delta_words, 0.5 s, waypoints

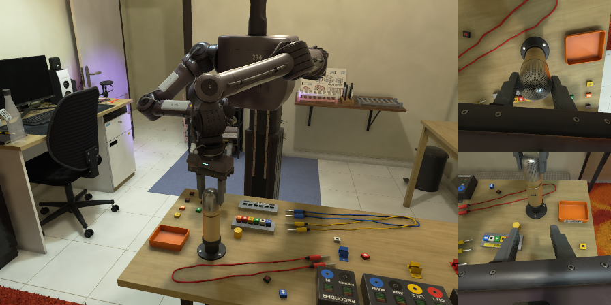R -26 406 920, -5 61 -79, -100 0 7, 46. L -41 426 728, 1 100 2, -88 0 47, 47. Base. Camera 607, 1 38 93, 100 -1 0

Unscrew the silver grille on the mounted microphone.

R left 1 down 1 tipaway 0 L right 2 down 5 away 2 tipright 1 open 13 B500500500
